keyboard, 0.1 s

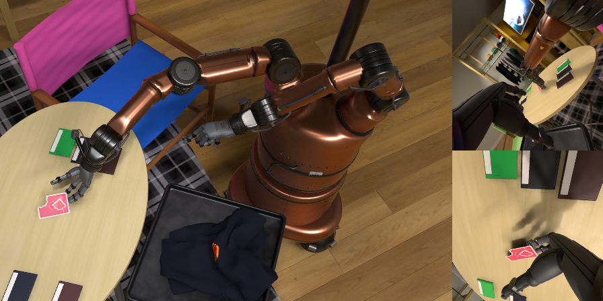R -368 1398 745, -81 24 -54, 22 97 10, 81, tips 13 -10 103, 18 86 105, 3 99 102, -11 90 102. L 34 1278 847, -40 91 -10, 89 41 21, 61, tips 12 11 103, 13 -89 104, 6 -36 63, -8 -34 56. Camera 2262, 7 84 54, 100 -8 0

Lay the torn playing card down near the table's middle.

R> d1 w1 middle 0 -2 1 L> x1
